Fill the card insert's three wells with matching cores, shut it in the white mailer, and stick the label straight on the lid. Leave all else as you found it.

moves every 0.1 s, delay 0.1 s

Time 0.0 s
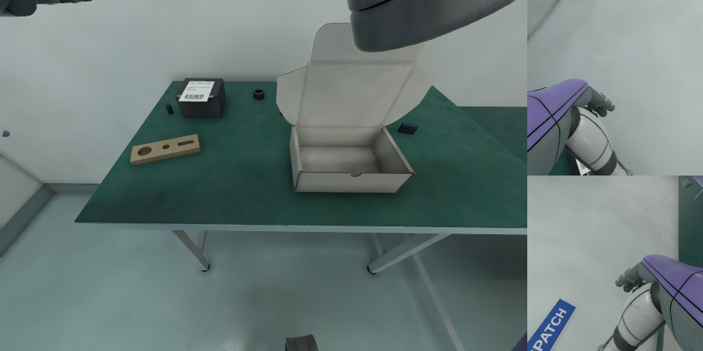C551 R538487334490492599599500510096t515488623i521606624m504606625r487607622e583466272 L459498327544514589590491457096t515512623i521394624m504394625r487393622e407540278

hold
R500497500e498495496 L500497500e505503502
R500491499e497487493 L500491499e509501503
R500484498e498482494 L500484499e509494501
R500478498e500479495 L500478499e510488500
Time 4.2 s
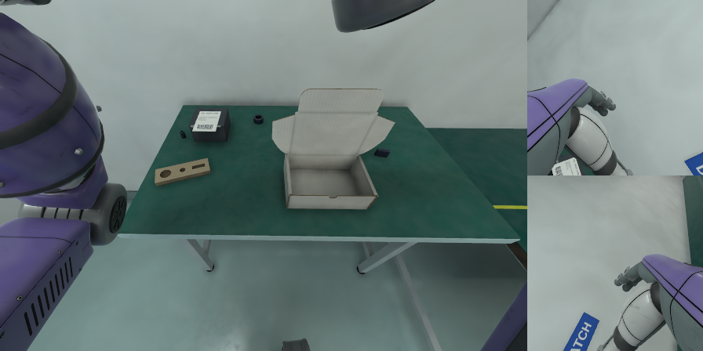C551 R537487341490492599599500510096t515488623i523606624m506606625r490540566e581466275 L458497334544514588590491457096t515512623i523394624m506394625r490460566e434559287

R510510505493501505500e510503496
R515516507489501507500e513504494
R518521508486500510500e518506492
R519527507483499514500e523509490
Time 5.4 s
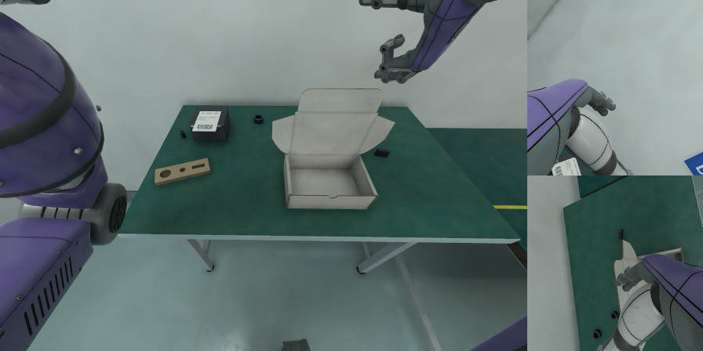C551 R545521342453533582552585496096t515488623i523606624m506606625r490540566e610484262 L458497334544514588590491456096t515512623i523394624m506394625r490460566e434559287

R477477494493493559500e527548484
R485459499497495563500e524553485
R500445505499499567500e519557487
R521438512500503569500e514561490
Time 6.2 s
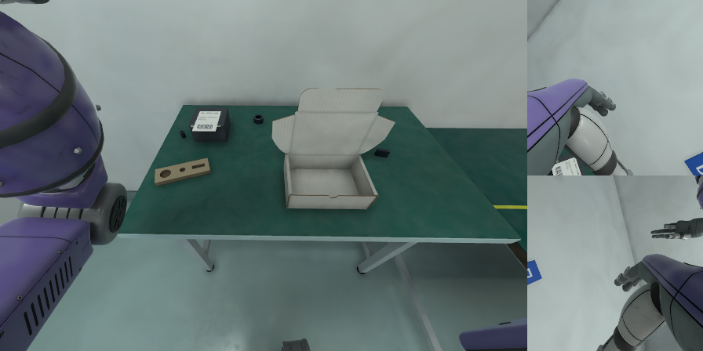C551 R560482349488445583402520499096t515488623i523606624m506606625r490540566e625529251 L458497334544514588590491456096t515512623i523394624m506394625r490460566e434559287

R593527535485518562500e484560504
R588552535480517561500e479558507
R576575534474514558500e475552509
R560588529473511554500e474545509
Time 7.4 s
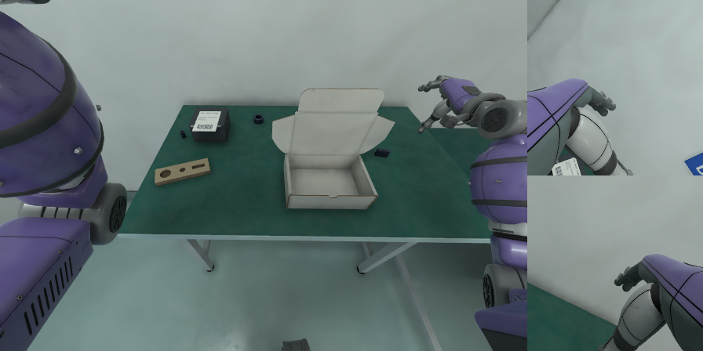C551 R611572371501583556516445582096t515488623i523606624m506606625r490540566e599579259 L458497334544514588590491457096t515512623i523394624m506394625r490460566e434559287

R483531495491496519500e488508503
R486523496493497515500e491506502
R490513497495498509500e495504502
R494507499497499505500
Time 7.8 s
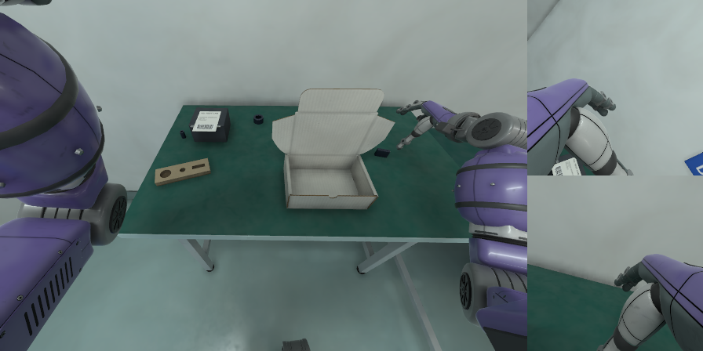C551 R603584369476586545524461589096t515488623i523606624m506606625r490540566e593583260 L458497334544514588590491457096t515512623i523394624m506394625r490460566e434559287

hold
R500500500
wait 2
R501510501496500501500t500504501i500493501m500496500
R501520502491500503500t500509501i501487501m500491500
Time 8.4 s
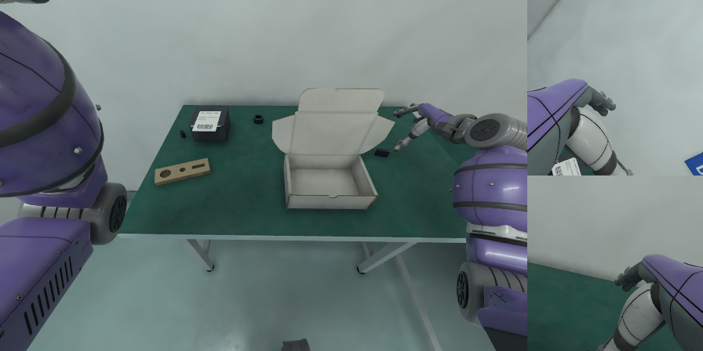C551 R602585368473586543524463590096t515488623i523606624m506606625r490540566e593584261 L458497334544514588590491457096t515512623i523394624m506394625r490460566e434559287

R501527503484500506500t500511501i501486501m500488500
R501528503479500509500t500513500i500488500m500488500
R501522503480500508500t500512500i500488500m500488500
R501515502486500505500t500513500i500489500m500488500
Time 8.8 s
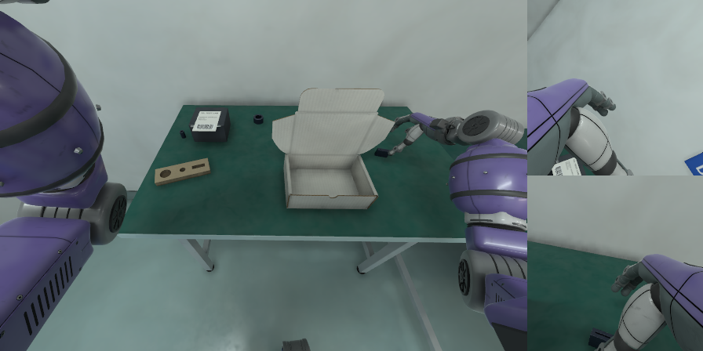C551 R602596369466591524527485595078t515499624i524590626m506594625r490540566e594580266 L458497334544514588590491457096t515512623i523394624m506394625r490460566e434559287

R501508500493500502500t500514500i500489500m500488500
Rt500513500i500488500m500488500
Rt500511500i500495500m500488500
R500500500500500500500t500508500i500494500m500495500
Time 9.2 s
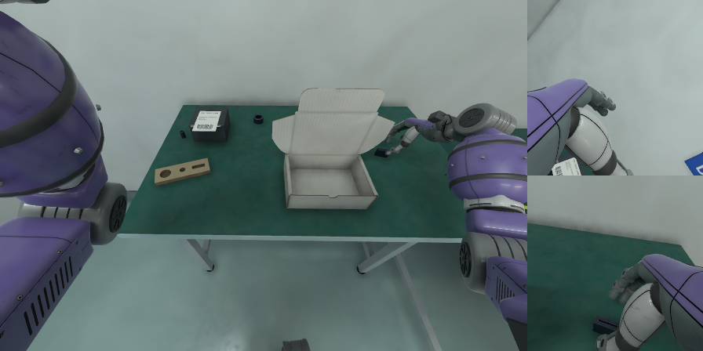C551 R602600369461591511527499596048t515515624i524576626m506580625r490540566e595576271 L458497334544514588590491457096t515512623i523394624m506394625r490460566e434559287

Rt500502500m501495500
Rt500502500
R500501500t500505499i500497499m500495499r500500499
R499508500t500504500i500495500m500496500r501500500
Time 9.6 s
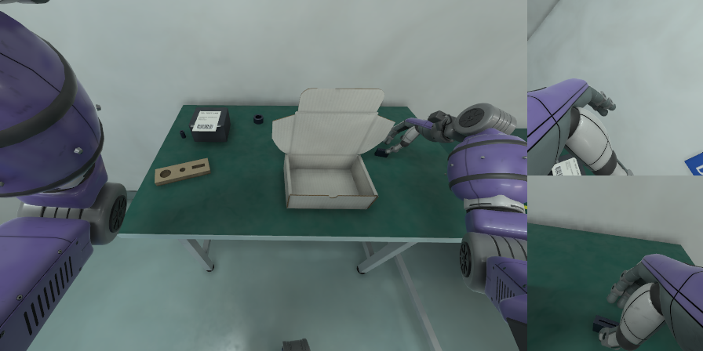C551 R602600369461591511527500596035t515522624i524571626m507572625r490540566e595576271 L458497334544514588590491457096t515512623i523394624m506394625r490460566e434559287

R497516499t500504500i500495500m500495500
R497519499t500503500i500496500m500496500
R499516500t500503500i500497500m500496500
R500511500t500501500m500499500r499500500
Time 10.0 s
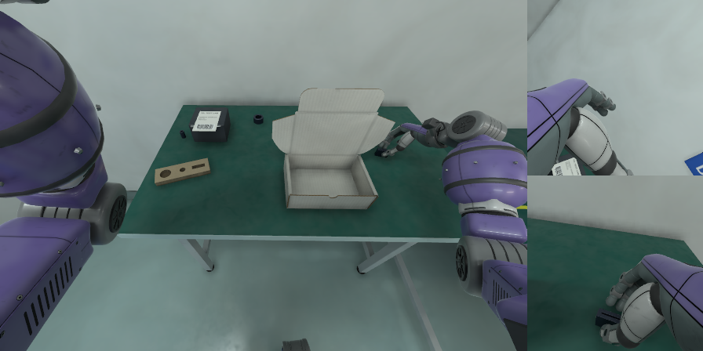C551 R601605368461591511527499596025t515526624i524566625m506567625r491540566e593578270 L458497334544514588590491457096t515512623i523394624m506394625r490460566e434559287

Rt500506498i499496499m500497499r499500499
Rt501512497i499494498m499495499r500500497
Rt500509498m499496499r500500497
Rt500508498i500496499m499495499r500500497
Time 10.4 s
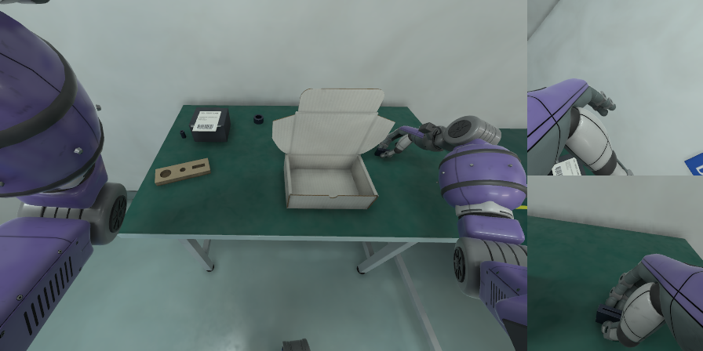C551 R602607369461591512527499596016t516532623i523561624m507564624r490540565e593578270 L458497334544514588590491456096t515512623i523394624m506394625r490460566e434559287

R499502499t500505498i500496499r500500497
R500497499t501506498i499495499m500496499
R500492499i499495499r500500497
R500487500t501504499i499496499m500497500r500501497
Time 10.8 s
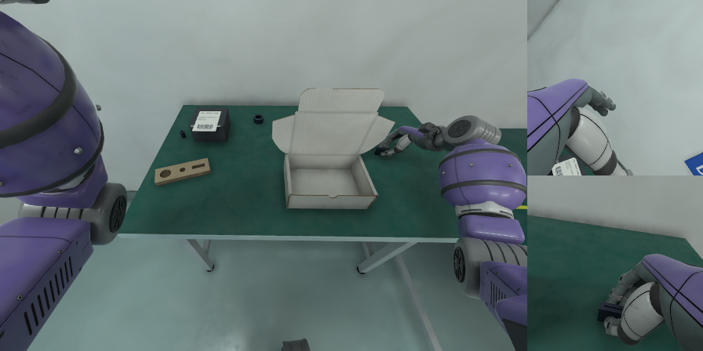C551 R601607368461591511527499596009t515536622i523559624m506561623r490540561e593578270 L458497334544514588590491457096t515512623i523394624m506394625r490460566e434559287

R500487500t501503500i500497500m500499501
R500492500r500501497
Rt501505499
Rt501506499i500496499m500497499r500501498
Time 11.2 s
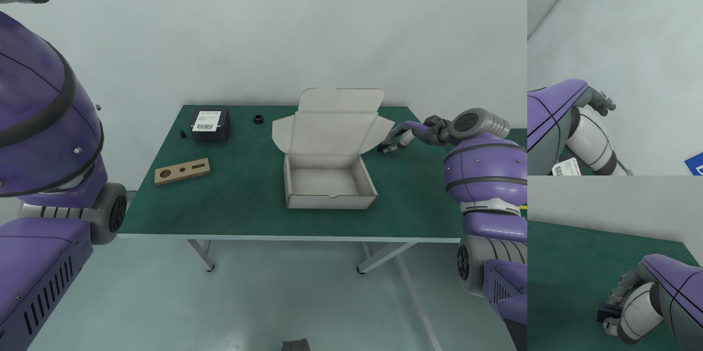C551 R601602368461591511527499596010t515535623i523559625m506560625r490541558e594577270 L458497334544514588590491457096t515512623i523394624m506394625r490460566e434559287

hold
R500501500i499495499m500496499r500501499
R500505499503501499500t501507498
R499510498505503498500
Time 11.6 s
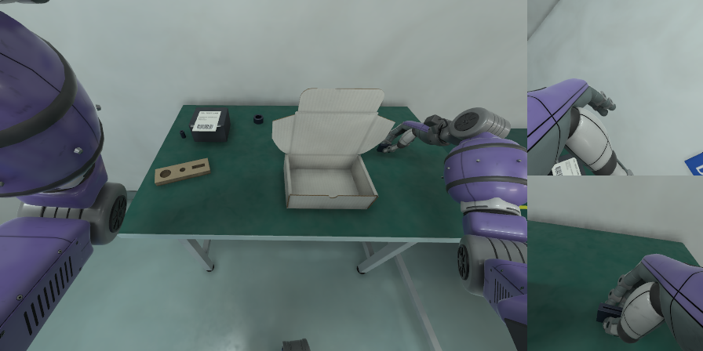C551 R601602368461591511527499596009t515535623i524558625m506560625r490543556e594577270 L458497334544514588590491457096t515512623i523394624m506394625r490460566e434559287

R499511498506504498500t501508498i499495498
R500510498506503499500t501506498i500496498
R500507499504502499500t500502500i500499500m500499500
Rt500499500i500501500m500501500
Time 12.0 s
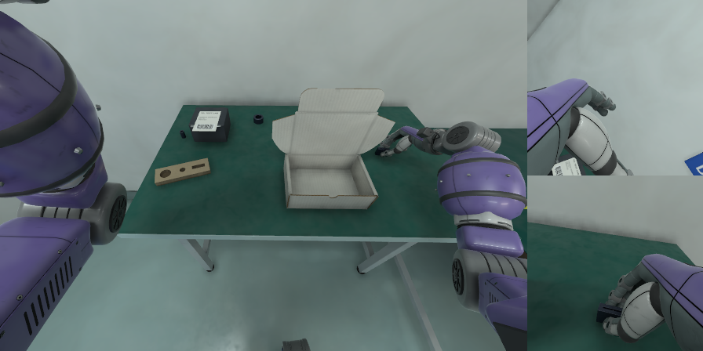C551 R601606368464591521531491595009t515535624i523558625m506559625r490543556e592582265 L458497334544514588590491456096t515512623i523394624m506394625r490460566e434559287

Rt500498500i500502500m500502500
R500501500t500498500i500502500m500503500
Rt500498500i500503500m500503500
Rt500495500i500506500m500506500r500499502
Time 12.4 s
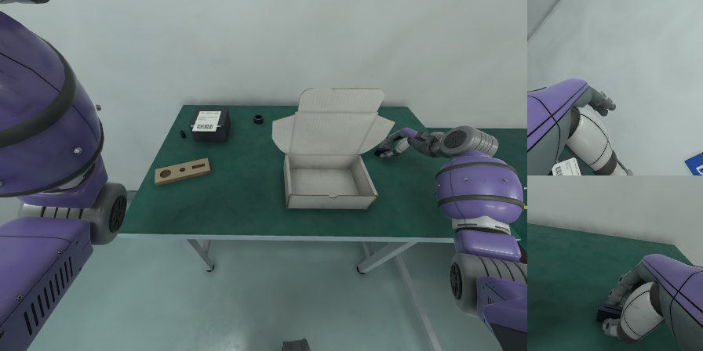C551 R601607368465591522532489594012t515533624i524560625m506560624r490543556e592583265 L458497334544514588590491457096t515512623i523394624m506394625r490460566e434559287

Rt500494500i500506500m500506501r500499505
Rt499492501m500505501r500499505
Rt499493501m500502501r500499505
Rt499494501r500499505
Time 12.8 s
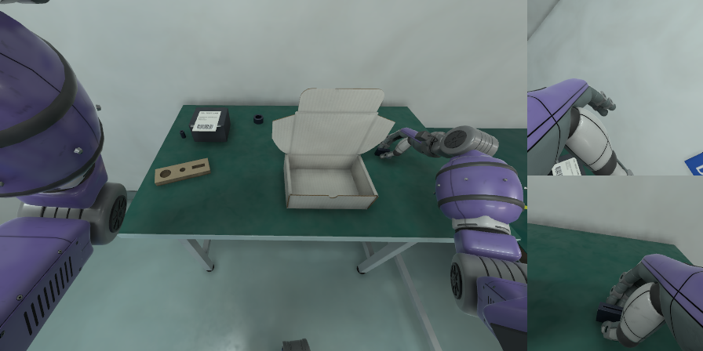C551 R602607368465591522532489594022t516529624i524566625m506566625r490542560e592583265 L458497334544514588590491457096t515512623i523394624m506394625r490460566e434559287

R500499500497497501500t499494501m500499500r500499505
R500497501494493502500m500499500
R500495502494492502500t499499500
R500495502494493501500t500506499i500498500m500498499
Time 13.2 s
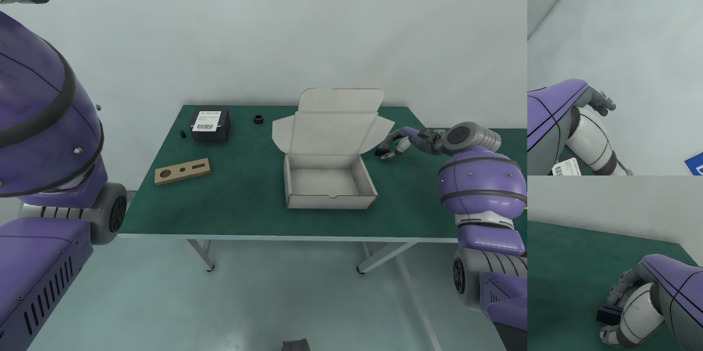C551 R601606368462591516527494596028t515523625i524566625m506566625r490540565e593580267 L458497334544514588590491457096t515512623i523394624m506394625r490460566e434559287

R500497501496496501500t500504500i501500500m499500500
Rt501505499i500499499m500498499
Rt500501500i500501500m500501500
hold
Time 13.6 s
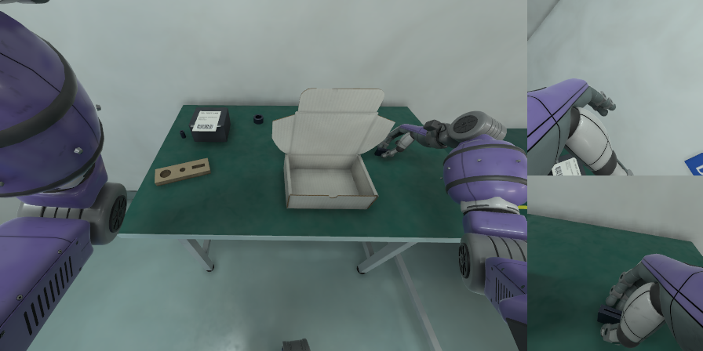C551 R601605368460591508521500598023t515527624i524566625m506565625r490540566e594576271 L458497334544514588590491457096t515512623i523394624m506394625r490460566e434559287

hold
R501500501500501500500t500499500
R501500502500502500500t500502500i500498500m500498500
Rt500504500i500496500m500496500
R500500501i500495500
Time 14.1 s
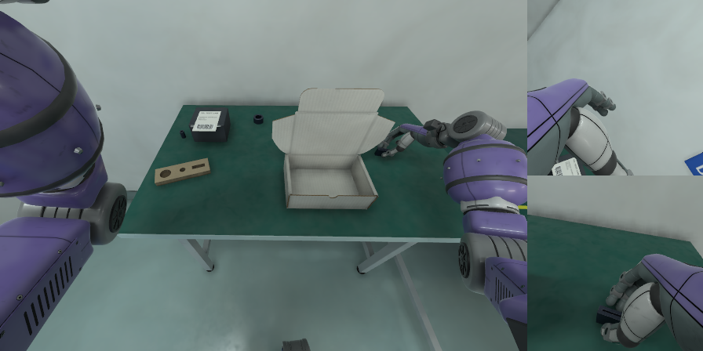C551 R602605368460591509522500597023t515528624i524566625m506566625r490540566e594576271 L458497334544514588590491457096t515512623i523394624m506394625r490460566e434559287

Rt500504500i500495500m500496500
Rt500503500i500495500m500496500
Rt500503500i500495500m500496500
Rt500503500i500495500m500496500
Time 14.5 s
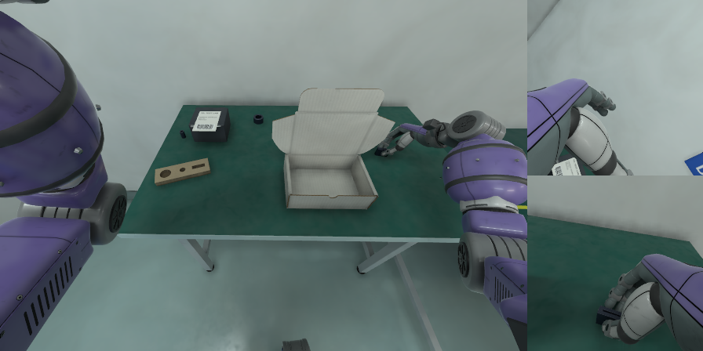C551 R602605369460591509523500597013t515532624i524560625m506561625r490540566e594576271 L458497334544514588590491457096t515512623i523394624m506394625r490460566e434559287

Rt500499500i500495500m500496500
Ri499500500m500496500
Rt500503499i499498499m500499500
Rt501511498i499497499m500499499r500500499
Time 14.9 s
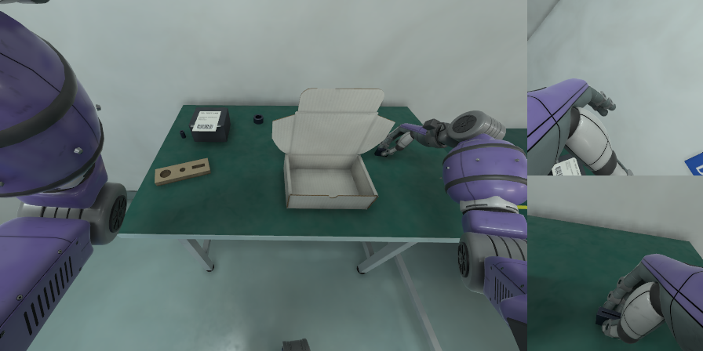C551 R602605369460591509523500597010t515531625i524556626m506557625r490540566e594576271 L458497334544514588590491457096t515512623i523394624m506394625r490460566e434559287

Rt501516496i499493498m500497498r500500497
R500499500t501516495i499492497m500495497
R500494500i498491497m499493497r500500497
R500489500i498491497r500500497
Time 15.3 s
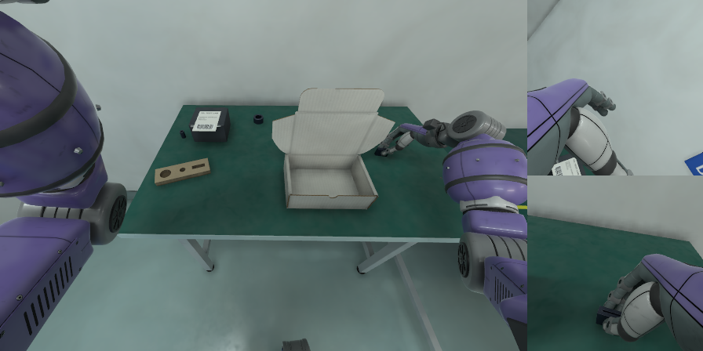C551 R602605369460591509523500597008t515535624i524557626m507558625r490541563e594576271 L458497334544514588590491457096t515512623i523394624m506394625r490460566e434559287

R500487500
R500488500t502514496r500500497
R500493500
Rr500501497
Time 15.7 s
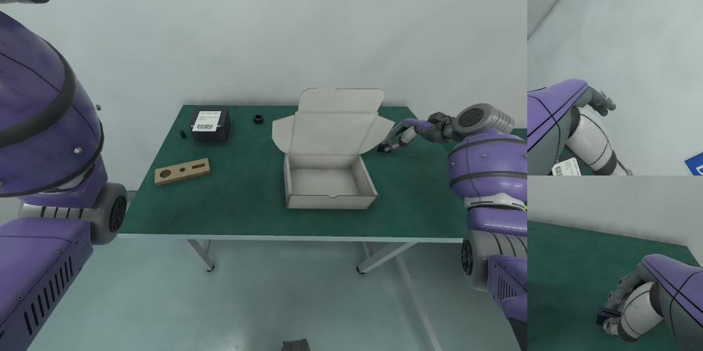C551 R602600369460591509523500597007t514534624i523556626m506557625r490541560e595575272 L458497334544514588590491457096t515512623i523394624m506394625r490460566e434559287

hold
hold
R502493490502497499500t503515495r500501498
R502486479504493498500
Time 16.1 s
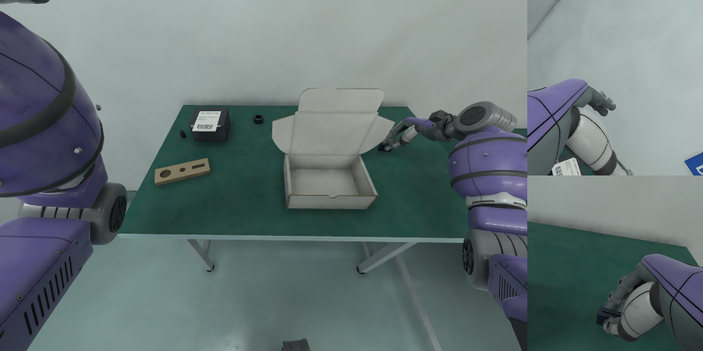C551 R602599368460591509522500597007t514534624i523556626m506557625r490542557e595575272 L458497334544514588590491457096t515512623i523394624m506394625r490460566e434559287

R498481466506488497500
R490478457509483495500
R478477453510480494500e505513463
R466477454510478494500e499514466
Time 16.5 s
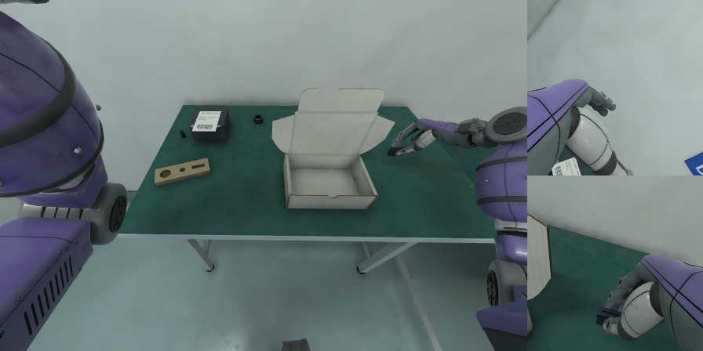C551 R599591353464593512503488599007t515534624i523556626m506557625r490542556e600578260 L458497334544514588590491456096t515512623i523394624m506394625r490460566e434559287

R456478459509479495500e496513472
R451480466507483496500e494511480
R445483472505488499500
R442485477502491502500
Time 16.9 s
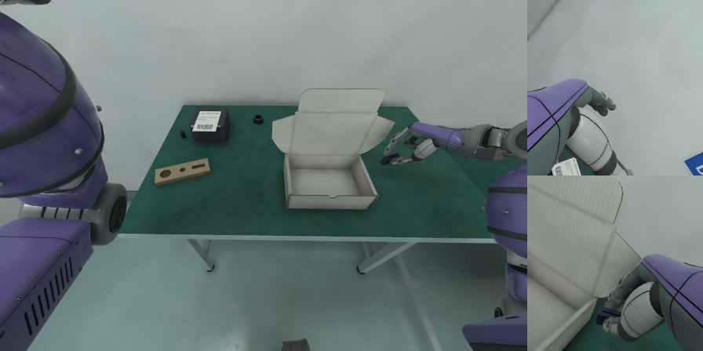C551 R581582337468594515476476594007t515534624i523556626m506557625r490542556e598584248 L458497334544514588590491456096t515512623i523394624m506394625r490460566e434559287

R440486482500493504500
R440488486500495505500e486509508
R439489490499496505500e483509514
R439490494498496505500e482506521
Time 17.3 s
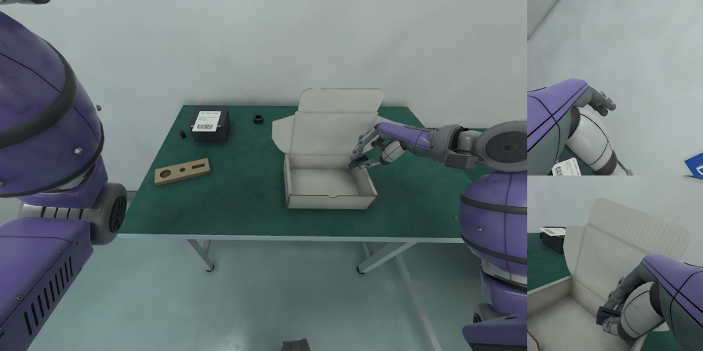C551 R555576330462592513469474591007t515534624i523556626m506557625r490542556e594587247 L458497334544514589590491457096t515512623i523394624m506394625r490460566e434559287

R439491497497495504500e480504526
R437492499496495504500e476504531
R438493502497496503500e471503532
R437494504497496503500e466502533
